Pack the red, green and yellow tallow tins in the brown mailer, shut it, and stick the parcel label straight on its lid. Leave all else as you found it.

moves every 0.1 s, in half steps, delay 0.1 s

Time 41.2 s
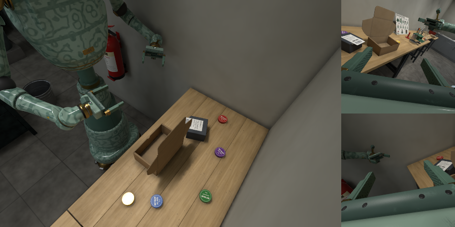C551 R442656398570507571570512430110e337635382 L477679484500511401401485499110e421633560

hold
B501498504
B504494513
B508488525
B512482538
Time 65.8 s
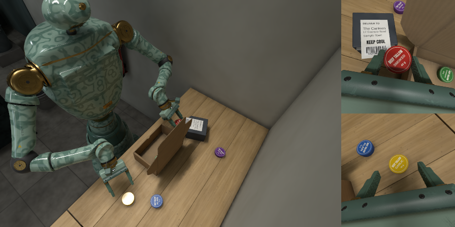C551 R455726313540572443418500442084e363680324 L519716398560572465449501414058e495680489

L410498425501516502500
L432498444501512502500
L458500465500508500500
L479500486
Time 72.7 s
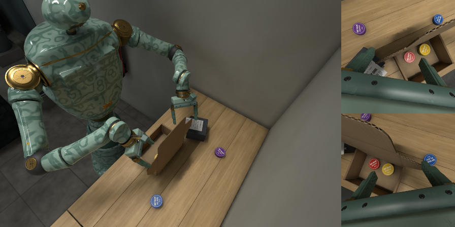C551 R487688338556583499499500400100e390661316 L525689386515584448404500472100e510659485

R514496483
R505498494500498500500
hold
R498498501
R500500500 L500502500
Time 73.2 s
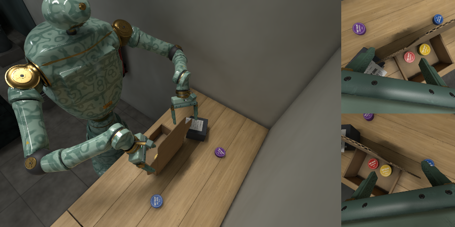C551 R489688336555584502503500400100e391660316 L525689386515584448404500472100e510659485

R506510500 L500510494
R515524502 L503524484
R526542502 L507542475
R533554504 L509556468500498500500
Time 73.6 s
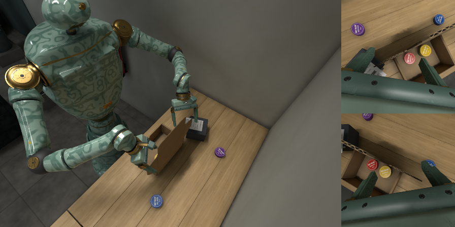C551 R492691336555584502503500400100e392661317 L526693384515584448404500472100e510660483

R525550507500512500500 L502550474500486500500
R511534509498526501494 L493534485500474500494
R494516514497540499500 L485516500499460498500e485524486
R484504515499550498484 L480504510499450498485e486524488
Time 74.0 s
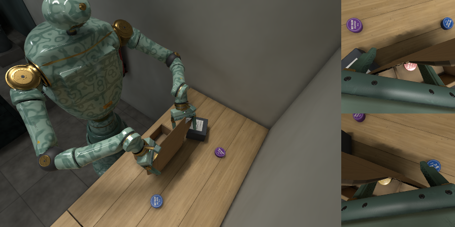C551 R496701338554584492486500401094e397667322 L526703379524584452411500455094e506667477

R479500515500552500500 L479500515500448500500
R481500512500550500474 L483500512500450500473
R484500509498544501500 L487500512500456500500
R488500510500534500469 L488500510500464500470
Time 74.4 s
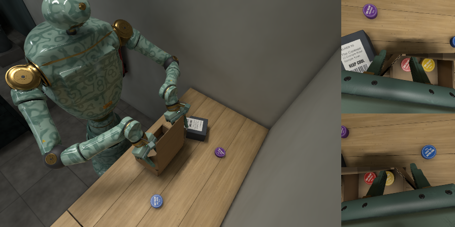C551 R492701340548584473452500412053e400670326 L522703382540584463432500427053e504670473

R491498505500522500500 L494498508500476500500
R492498500501512502490 L498500507500488500489
R495498497499506503500
R497498499498502501486 L499500504500498500486
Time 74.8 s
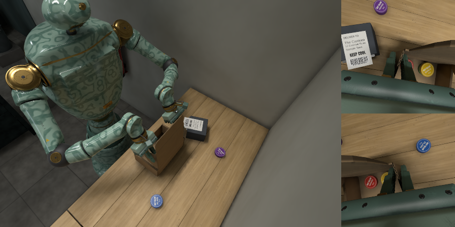C551 R490701340545584469442500418014e401670328 L522703383544584467441500419013e503671472

hold
hold
L500498500501500502500
hold
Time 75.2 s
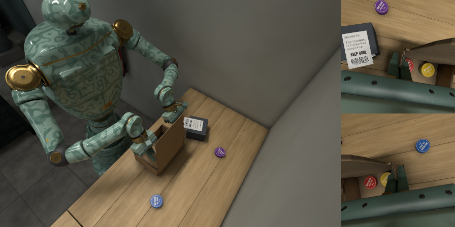C551 R490701340545584468442500419002e401670328 L522703384545584468441501419002e503671472

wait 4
L499498503
hold
hold
R490504503493502490500 L492500507493498492500
R484508509483502478500 L485506513483498480500
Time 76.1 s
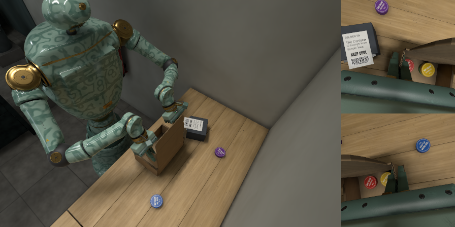C551 R490701340545583468442500418002e400671327 L522703384545583468441501419002e503672473

R474514517473502467500 L475512520475500466500
R467522521468500458500 L470518524468500458500
R465528521464500452500 L468526525465498454500
R468532518464502452500 L472530523464498452500
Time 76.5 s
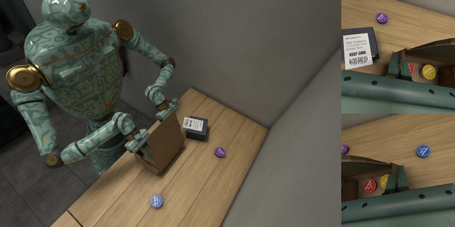C551 R486703344563564456442500419002e391677328 L517705387563564455441501419002e499677482

R471536515464502452500 L474534523465498454500
R473538515464502452500 L477536522467498454500
R476538512467502456500 L481538519467500456500
R481534508472502463500 L486534515472500463500
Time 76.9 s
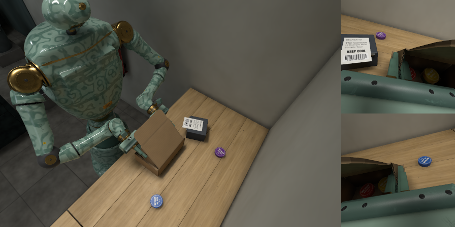C551 R479711348580519443442501418002e381687334 L510713392580518443442501419002e488687490

R489520504 L492520509
R497500497501502502500 L499502503501500502500
R507482489518502526500 L509482495518498526500e526478504
R516470483530502541500 L516470491528500542500
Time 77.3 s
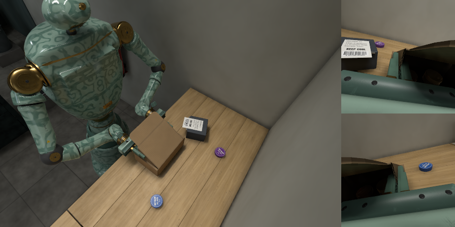C551 R478713349581508442442500418002e381688335 L509715393581507442442501419002e487687490

R521466479535502546500e522468470 L523466487531500547500
R523466478533502546500e532468475 L524466484531500547500
R519472481526502538500e533476485 L521470487526502538500
R515480487518502526522 L514478491517502526522
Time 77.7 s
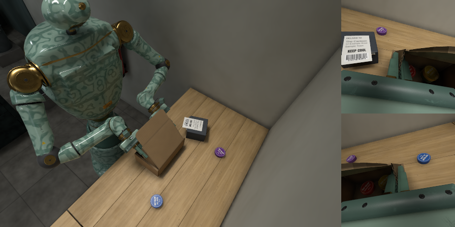C551 R482707346573544448442500418002e385682330 L513709390573544448442501418002e493683488

R508488491510502513500 L507486496509500514500
R501494497
hold
R499498503 L498498501
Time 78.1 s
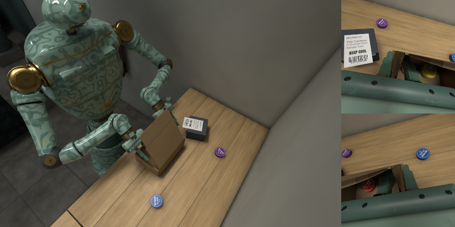C551 R484704344566558452442500419024e388680329 L515706389567557453442501419024e496680485

R492492507 L492492507
R483486512 L485486513
R486490509 L487490510e514484504
Le530466497
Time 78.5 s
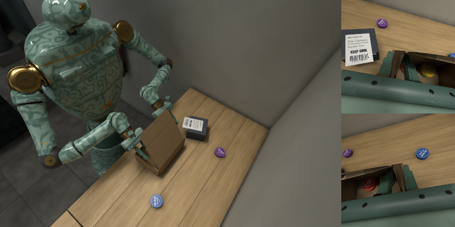C551 R482703346567557452442500419024e387681329 L513704390567557452442500419024e497679486

Le533460492
R498498501500500500540 L500498500501500502538e531462490
R480484508497494499540 L478482511495498504500e516478499
R458468513494488495540 L451462524490494507500
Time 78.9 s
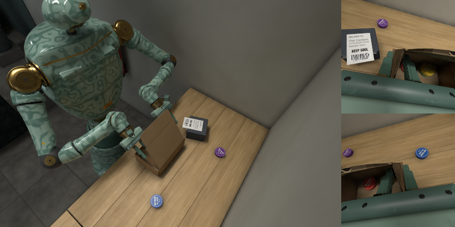C551 R481702346567557452442500419030e387681329 L513704390567557452442500419036e502673484

R449458505488478487540 L431444519479486515500
R451458492481466481540 L421432508468478525500
R457460478476454476500 L423430488458472532500
R461464468473448473500 L430430469452466536500
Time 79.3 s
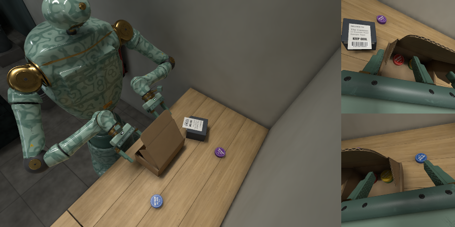C551 R472695347578547459455497411110e375675321 L500693394565557450451481415062e498678483

R469472468476444476500 L444432448449464537500
R477484474482442483500 L460436431447464538500
R495510478490440495500 L472438417447464539500
R514536483499438509500 L478440408447464538500
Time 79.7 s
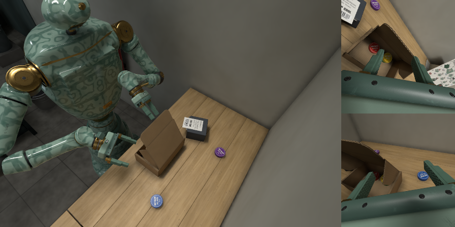C551 R465689341595527488492485401110e353657310 L487679383563554445483440422062e481692465

R529554487507438521500 L481442405449466537500
R536562489511438528500 L482444409450466534500e454478407
R538564488511438530500 L485454425459472530500
R538564486512438532500 L489464445467480523500e482476449
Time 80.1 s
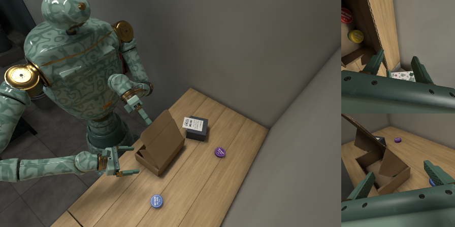C551 R470700338587538532538490408110e359648307 L483667363564550442521416450062e468691442

R532558490510444531500 L494478468479490513500e498484473
R529550491508450527500 L498490486491496505500e503492491
R520538492507462521500
R511522495504478513500 L498498501
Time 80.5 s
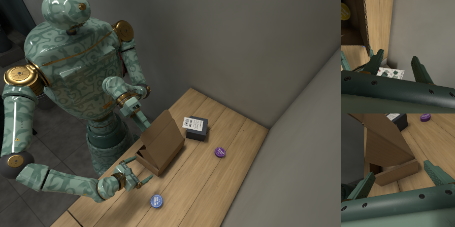C551 R478713336555550567574508433110e386648309 L481662355564548440535412467062e465687435

R503510497502490508500
hold
R500500500
hold
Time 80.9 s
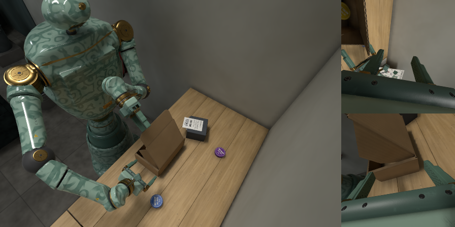C551 R479716335544552573580515442110e396650314 L481661355564548440535412467062e465687434

hold
R506502506501498502500 L500504500503498503500
R515504514503492503500 L502510499506496506500
R522508524504488507500 L503516497510494512500
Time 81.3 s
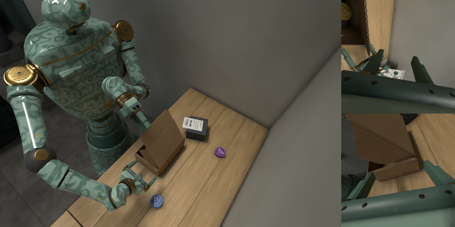C551 R481717336541552575581516444110e400651316 L481662355564551442537414466062e464687434

R526510530504488507500 L505522496513490515500
R520510529504492505500 L508522493510492512500
R510512526501498502500 L512518490
R508514525497506497500 L513516490
